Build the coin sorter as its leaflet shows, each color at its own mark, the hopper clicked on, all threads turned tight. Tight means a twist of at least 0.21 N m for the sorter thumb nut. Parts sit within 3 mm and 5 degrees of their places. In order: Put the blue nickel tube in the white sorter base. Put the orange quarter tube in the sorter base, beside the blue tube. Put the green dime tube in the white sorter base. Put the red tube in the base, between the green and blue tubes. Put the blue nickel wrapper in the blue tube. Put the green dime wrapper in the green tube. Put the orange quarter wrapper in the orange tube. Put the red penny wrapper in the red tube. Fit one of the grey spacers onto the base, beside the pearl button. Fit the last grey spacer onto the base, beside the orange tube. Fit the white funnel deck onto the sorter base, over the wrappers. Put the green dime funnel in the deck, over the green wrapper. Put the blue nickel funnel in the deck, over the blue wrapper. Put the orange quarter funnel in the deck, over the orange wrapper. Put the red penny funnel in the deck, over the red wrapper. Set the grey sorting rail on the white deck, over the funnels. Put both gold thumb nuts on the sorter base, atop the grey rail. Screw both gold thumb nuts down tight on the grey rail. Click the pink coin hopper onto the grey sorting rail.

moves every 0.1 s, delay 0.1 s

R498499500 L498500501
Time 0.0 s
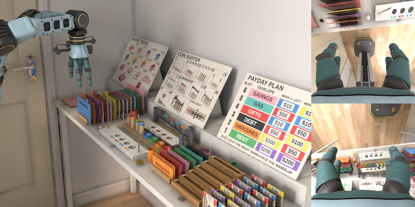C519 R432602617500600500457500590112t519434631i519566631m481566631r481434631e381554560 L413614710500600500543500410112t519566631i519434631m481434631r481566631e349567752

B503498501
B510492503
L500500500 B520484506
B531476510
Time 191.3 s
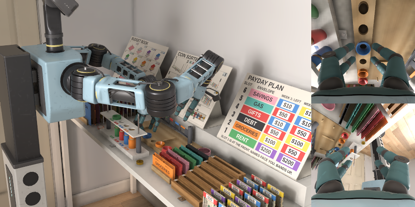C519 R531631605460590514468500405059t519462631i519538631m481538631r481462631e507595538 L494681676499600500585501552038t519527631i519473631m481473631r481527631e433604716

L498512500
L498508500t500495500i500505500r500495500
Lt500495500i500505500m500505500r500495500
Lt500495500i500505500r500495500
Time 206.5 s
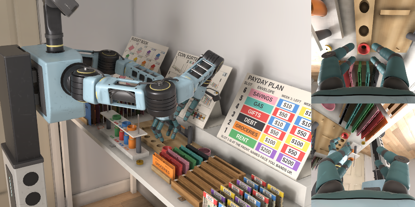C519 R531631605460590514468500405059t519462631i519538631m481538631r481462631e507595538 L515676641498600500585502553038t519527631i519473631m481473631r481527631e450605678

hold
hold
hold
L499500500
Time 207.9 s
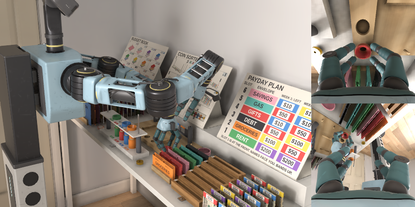C519 R531631605460590514468500405059t519462631i519538631m481538631r481462631e507595538 L516685640500600500585500553029t519521631i519477631m481477631r481523631e450609675

Lt500494500i500505500m500505500r500495500
L498500501t500494500i500505500m500505500r500495500
Lt500500499i500501500m500499500r500495500
Lt500496499i500504499m500504499r500497499
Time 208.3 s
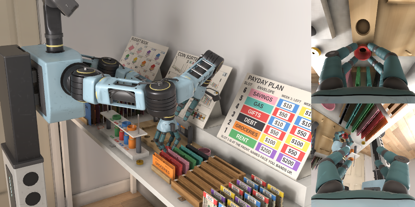C519 R531631605460590514468500405059t519462631i519538631m481538631r481462631e507595538 L516685640500600500585500553020t519517632i519480631m481480631r481519631e450609675

Lt500492497i500510497m500511497r500491497
Lt500488496i500516494m500518494r500486494
L498498500i500517493m500518493r500485494
L498493500
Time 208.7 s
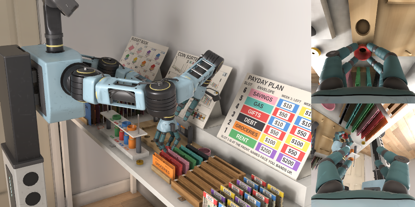C519 R531631605460590514468500405059t519462631i519538631m481538631r481462631e507595538 L516686640500600500585500553017t519515631i519482631m481481631r481517631e450609675

L498487500
L498485501i500515494m500516494
L498485501
hold
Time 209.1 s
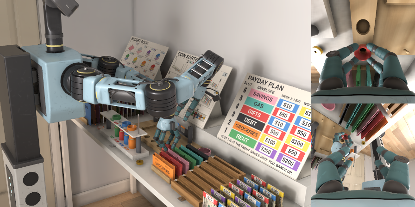C519 R531631605460590514468500405059t519462631i519538631m481538631r481462631e507595538 L516682640500600500585500553017t519515631i519482630m481482631r481517631e450607676

hold
hold
hold
hold
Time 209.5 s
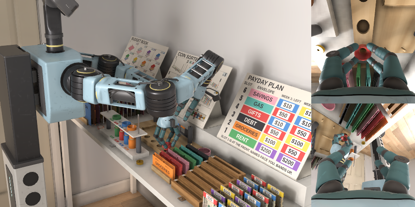C519 R531631605460590514468500405059t519462631i519538631m481538631r481462631e507595538 L516681640500600500585500553017t519515631i519482630m481482631r481517631e450607677

L493489509
L487479518
L477470533
L466466543
L457463549
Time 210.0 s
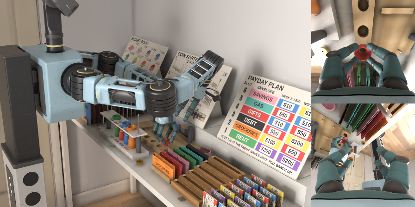C519 R531631605459590514468500405059t519462631i519538631m481538631r481462631e507595538 L512675646501600500585499553017t519515631i519482630m481482631r481517631e448601690

L450462549
L444462544
L440462539
L435464532
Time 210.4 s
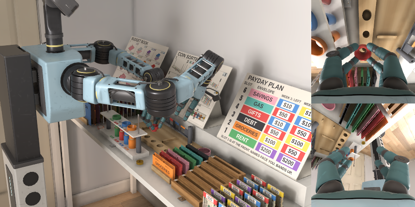C519 R531631605459590514468500405059t519462631i519538631m481538631r481462631e507595538 L498664660501600500585499553017t519515631i519482630m481482631r481517631e437593711

L431467527
L427475520
L427485514
L443502508
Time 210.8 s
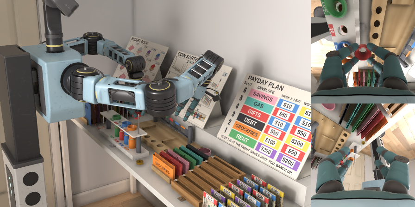C519 R531631605459590514468500405059t519462631i519538631m481538631r481462631e507595538 L477654668502600500585499553017t519515631i519482630m481482631r481517631e423588725

L463515504
L482517502
hold
L497505500
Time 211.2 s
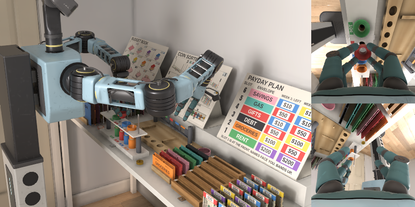C519 R530631605460590514468500405059t519462631i519538631m481538631r481462631e507595538 L466657669501600500585499553017t519515631i519482630m481482631r481517631e418589728

hold
hold
hold
L498503500
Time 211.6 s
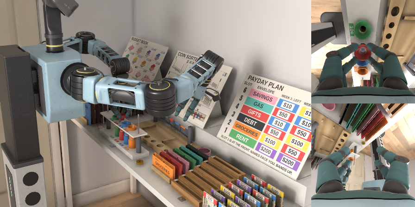C519 R530631605460590514468500405059t519462631i519538631m481538631r481462631e507595538 L465658669500600500585500553017t519515631i519482630m481482631r481517631e418590728

L498506500
L498510500
L498512500
L498513500
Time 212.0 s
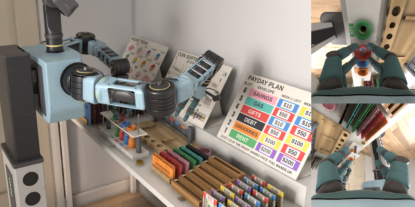C519 R531631605460590514468500405059t519462631i519538631m481538631r481462631e507595538 L465660669500600500585500553017t519515631i519482630m481482631r481517631e418591728

L499512500
L499508500
hold
hold
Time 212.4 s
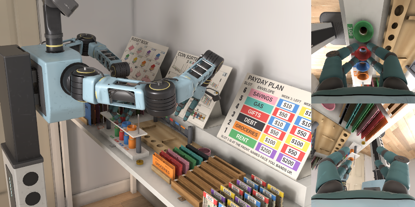C519 R531631605460590514468500405059t519462631i519538631m481538631r481462631e507595538 L465664669500600500585500553017t519515631i519482630m481482631r481517631e419593728

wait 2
Lt499495498i501508497m501508497r501492497
Lt500499500i500499500m500499500r500499500
Lt500502500i500498500m500498500r500502500
Lt500504500i500496500m500497500r500504500
L498500500t500509500i500493500m500494500r500508500
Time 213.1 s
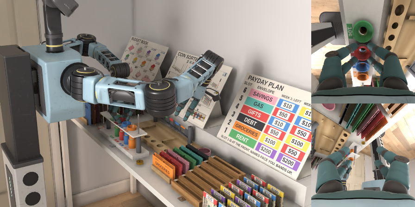C519 R531631605460590514468500405059t519462631i519538631m481538631r481462631e507595538 L465664669500600500585500553022t519518631i519479631m481479631r481519631e419593728

Lt499510500i500492500m500493500r500508500
Lt499506500i500497500m500497500r500504500
Lt499501500
R499498505500501499500t500512500i500488500m500488500r500512500 L499497500t500499500m500501500
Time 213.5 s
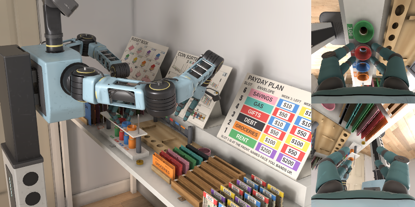C519 R531631605460590514468500405059t519462631i519538631m481538631r481462631e507595538 L465664669500600500585500553036t519526631i519474631m481474631r481526631e419593728

R501497512499504497500 L499492500i500501500
R503501525498508494500t500512500i500488500m500488500r500512500 L502484506t500488500i500511500m500512500r500489500e497489501
R505512540497514490500t500513500i500487500m500488500r500512500 L508477516500500499500i500512500
R507522553497518487500t500513500i500487500m500488500r500512500 L516476530t500497500i500503500m500503500r500497500
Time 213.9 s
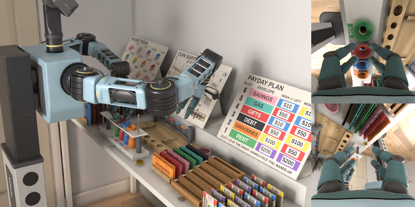C519 R532632611465592515462500407031t519477632i519524631m481524631r481476631e508595541 L466660670500600500585500553019t519517631i519481631m481482631r481519631e418590728

R508529560497521485500t500506500i500492500m500489500r500511500 L525481544501499498500t500495498i500507498m500508498r500493498
R509532563498522484500t500504500i500494500m500495500r500505500 L530491553t500498500i500503500m500503500r500496500
R509534563498522483500t500503499i500497499m500498499r500502499 L534499559502500497500t500495499i500505499m500506499r500495499
R509534563499522482500t500506498i500492498m500495498r500506498 L535505561502500497500t500493498i500509497m500509497r500491497
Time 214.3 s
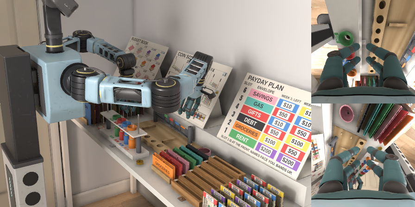C519 R535642629483597517443504418013t519486631i519515631m481515631r481485631e512597551 L475656684502600500585498553011t519513631i519486630m481487631r481514630e414589730

R509534563500521482500t500501500i500499500m500498500r500501500 L535507562502500497500t500501500i500499500m500499500r500501500
R508534564501521482500 L535508562502500497500t500502501i500498501m500497501r500502501
R508534564502521481500r500499501e503507551 L535509562503500496500
R508535563503521481500t500499500 L536510562t500501501
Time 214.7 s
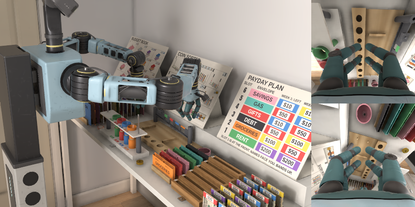C519 R538652649504598517428515432010t519487631i519513631m481513631r481487631e514599566 L486659703504600502585496553010t519513631i519487630m481487630r481513630e413591731

R509534563504520480500 L536509561503500496500
R507533554504517483500 L536510561
R505530539503512487500 L536510560503500496500
R502523523502507491500 L531512552
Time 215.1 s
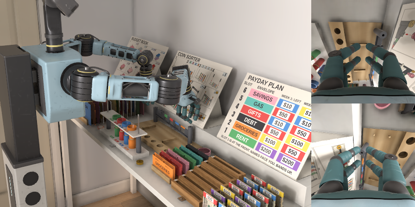C519 R541663666524596517420530447011t519487631i519514631m481513631r481487631e512602581 L497662723507600503585493553011t519513631i519486631m481487631r481513630e418594728

R500515510 L522515538
L513514522
R499502500501501499500 L505510510502500498500
hold
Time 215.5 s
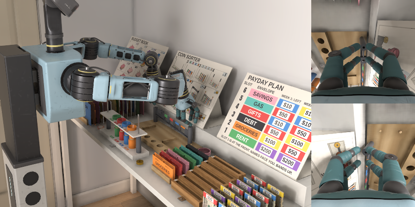C519 R542666669528594518420533450011t519487631i519514631m481513631r481487631e511604584 L503666732508600505584491553011t519513631i519486631m481487631r481513630e422597725

L500502501
hold
hold
hold
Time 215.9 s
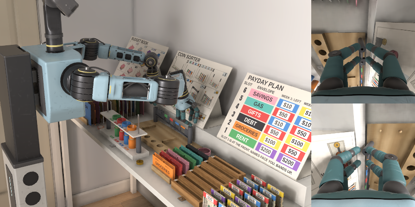C519 R542666669528594518420534450011t519487631i519514631m481513631r481487631e511604584 L503667733509599506584489553011t519513631i519486631m481487631r481513630e422597725

hold
hold
R500499498 L499499497
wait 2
R500500498
hold
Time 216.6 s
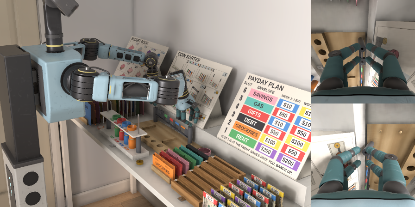C519 R542666669528594518420534450011t519487631i519514631m481513631r481487631e511604584 L503666732509599506584489553011t519513631i519486631m481487631r481513630e422597725

hold
hold
R499508499 L499509499
R499518498 L498518499501500499500
R499527498 L498525499
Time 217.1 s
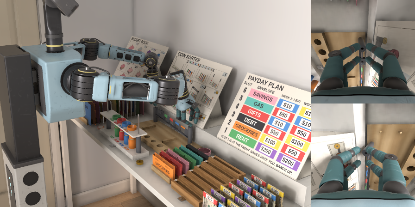C519 R542668668528594518420534450011t519487631i519514631m481513631r481487631e511605584 L503668732509599506584489553011t519513631i519486631m481487631r481513630e422598725

R499531499 L499524499
R499529499 L499517499
R498525499t500505500i500495500m500496500r500505500 Lt500494500i500504501m500504501r500496501
R498517499 L499503499
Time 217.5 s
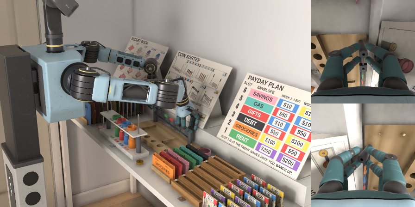C519 R542677668528594518420533450011t519487631i519514631m481513631r481487631e510609585 L503675733510599506584488552011t519513631i519486631m481487631r481513631e423601725

Rt500505500i500495500m500495500r500505500 L499502499t500494500i500504500m500505500r500496500
R499504499t500505500i500495500m500495500r500505500 L499501499t500495500i500505500m500506500r500495500
Rt500505500i500495500m500495500r500501500 Li500506500m500506500r500495500
Rt500501499i500497499m500498499r500504498 Lm500501500r500499500
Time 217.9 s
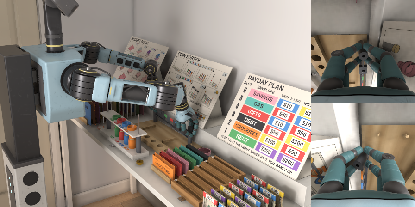C519 R542680668528594518420534450000t519493631i519508631m481508631r481490632e510610585 L503675732510599506584488552000t519506632i519491631m481492632r481509632e423601725

Rt500503497i500493496m500493496r500510495 Lt500496498i500504497m500506497r500495497
Rt500501498i500496497m500497498r500507497 Li500504497r500494497
Rt500502499
hold
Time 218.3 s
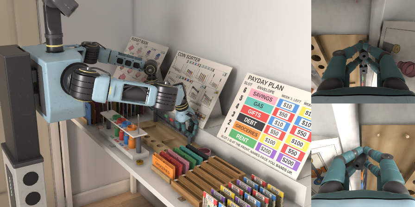C519 R542680668528594518420534450000t519493630i519507630m481508631r481491631e510610585 L503675732510599506584488552000t519505631i519492631m481492631r481509631e423601725

L499498499
R500495499498500503500 L499495499500500501500
R500490499496500506500 L499490499499500502500
R500483499493500511500 L498484498498500504500
R499479499491500515500 L497479498497500505500t500498499i500504498
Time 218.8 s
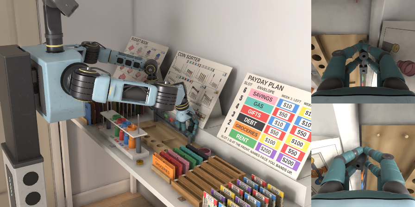C519 R542679668525596516419530450000t519494630i519507630m481508631r481491631e510609587 L503674732509599506584489552000t519505631i519492631m481492631r481509631e423601724

R495477497489500518500 L494477496496500506500
R492479496489500518500 L491479495496500506500
R490483495491500515500 L490484494497500506500
R491488495494500511500 L491488495
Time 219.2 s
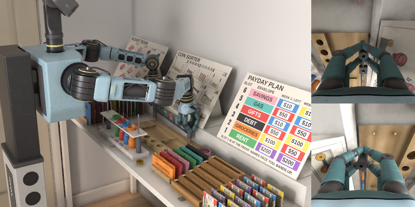C519 R541673667508600505415509447000t519494630i519507630m481509631r481492631e507606595 L501668731503600502585496553000t519505631i519492631m481492631r481509631e424598724

R494492497496500507500
L497495498499500501500
L498498498
hold
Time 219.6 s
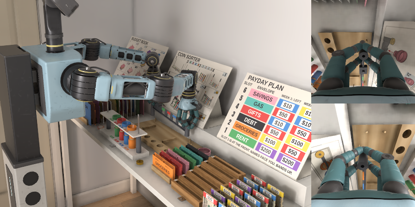C519 R539670667500600500415500447000t519494630i519507630m481509631r481492631e506606597 L500666731500600501585499553000t519505631i519492631m481492631r481509631e424597724

hold
R498499498
Li500503499
Lt500498499
hold
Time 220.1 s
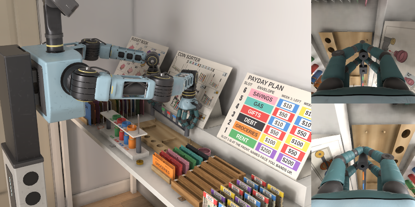C519 R539670667500600500415500447000t519494630i519507630m481509631r481492631e507606597 L499666730500600500585500553000t519505631i519492631m481492631r481509631e424597724

R498498498 L498497498
R491490494 L490490494
R481480489 L481480489
R469468482 L469468483
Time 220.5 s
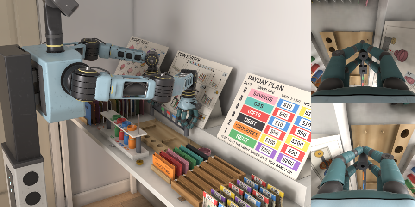C519 R537668666500600500415500447000t519494630i519507630m481509631r481492631e508605595 L498664729500600500585500553000t519505631i519492631m481492631r481509631e421596726

R460459477 L460458477e464475520
R454453474 L454452474
R452450473 L451450472
R451449472 L450450472
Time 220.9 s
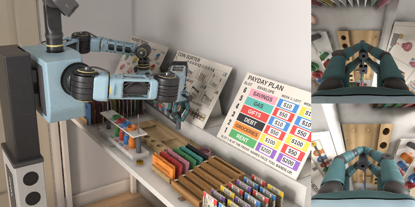C519 R525656659501600501415501447000t519494630i519507630m481509631r481492631e512600582 L485651722501600501585498553000t519505631i519492631m481492631r481509631e409589732

R451449472 L450450472
R451449472 L450449472
R451450472499499501500e502478480 L450449472e477490503
R450450472 L450450472e468484503
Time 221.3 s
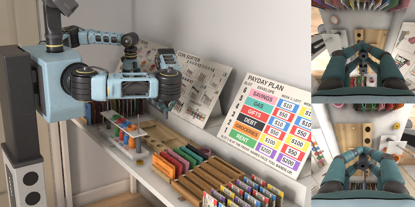C519 R511640650501600501415501447000t519494630i519507630m481509631r481492631e514594574 L471636714502600501585498553000t519505631i519492631m481492631r481509631e396584735

R448453471 L448454471
R445463468 L445464469
R444477467 L443477467
R454495472 L453494472
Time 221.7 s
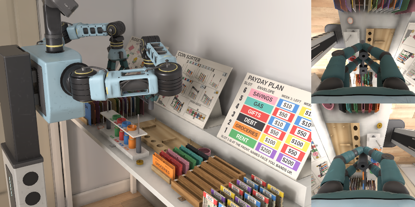C519 R495628641501600501415501447000t519494630i519507630m481509631r481492631e514589568 L455624705502600501585498553000t519505631i519492631m481492631r481509631e385580736

R468508480 L467508480
R482511489 L482511488
hold
hold
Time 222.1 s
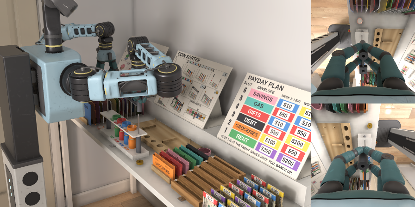C519 R487630636501600500415501447000t519494630i519507630m481509631r481492631e514590566 L447626700501600500585499553000t519505631i519492631m481492631r481509631e380582736

R498501498
hold
hold
hold
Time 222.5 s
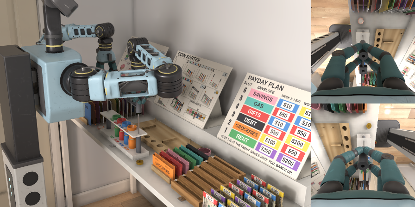C519 R486631636500600500415500447000t519494630i519507630m481509631r481492631e514590566 L447626700500600500585500553000t519505631i519492631m481492631r481509631e380582736

hold
R499502500 L500503500
R499505500 L499506500
R499508500 L499509500
R499510499 L499510499
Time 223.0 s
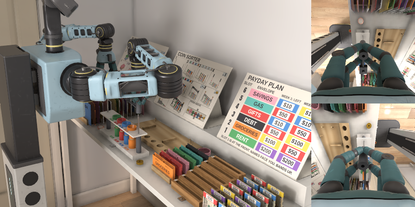C519 R487632636500600500415500447000t519494630i519507630m481509631r481492631e514590566 L447627700500600500585500553000t519505631i519492631m481492631r481509631e380583736

R499511499 L499510499
R499511499 L499510499
R499510499 L499510499
R499509499 L499509499
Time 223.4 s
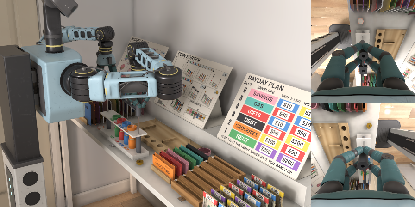C519 R486635636500600500415500447000t519494630i519507630m481509631r481492631e514592566 L447631700500600500585500553000t519505631i519492631m481492631r481509631e380584737

R499506499 L499507499
Li500503498
hold
hold
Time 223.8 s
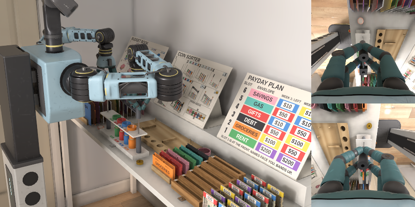C519 R486637636500600500415500447000t519494630i519507630m481509631r481492631e514593566 L447632700500600500585500553000t519505631i519492630m481493631r481509631e380584737

Lt500499499
R499500499
hold
Lt500498499
L499500499
L499498499
L499496499
hold
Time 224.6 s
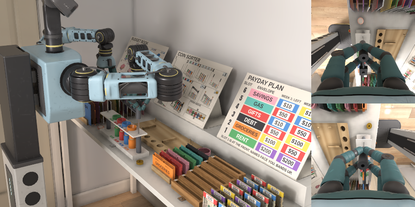C519 R486637636500600500415500447000t519494630i519507630m481509631r481492631e514593566 L447632700500600500585500553000t519505630i519492630m481493631r481509631e380584737

L500497500
L500500499
L499504500
L499506499
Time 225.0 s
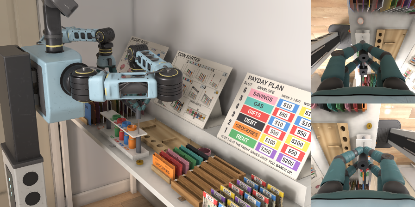C519 R486637636500600500415500447000t519494630i519507630m481509631r481492631e514593566 L447632700500600500585500553000t519505630i519492630m481493631r481509631e380584737

L499506499
L499504499
hold
hold
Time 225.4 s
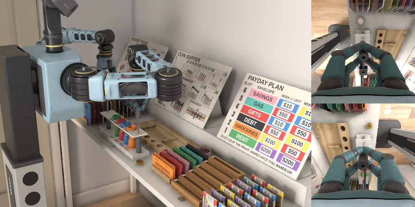C519 R486637636500600500415500447000t519494630i519507630m481509631r481492631e514593566 L447634700500600500585500553000t519505630i519492630m481493631r481509631e380585737

Li500504499
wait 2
R498505499 L498505499501500499500
R497511499500500499500 L497512498501500497500
R497518499 L497518498
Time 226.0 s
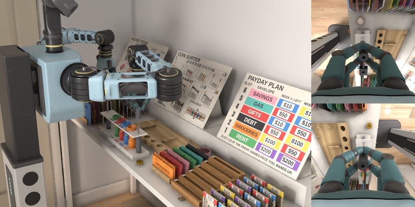C519 R486638636500600500415500447000t519494630i519507630m481509631r481492631e514593566 L446635700501600501585499553000t519505630i519492630m481493631r481509631e379585737

R497523499501500498500 L497522498501500497500e495505500
R498525499 L498525499
R499526499501500498500 L499526499
R499527498 L499527498
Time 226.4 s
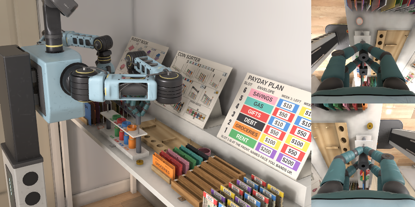C519 R486646636502600500416502447000t519494630i519507630m481509631r481492631e514596566 L446642700503600501585496553000t519505630i519492630m481493631r481509631e378587737

R499527499500500498500 L499526498
R499524499 L499523499
R499519499 L499519499
R499512499501500499500 L499513499i500503499
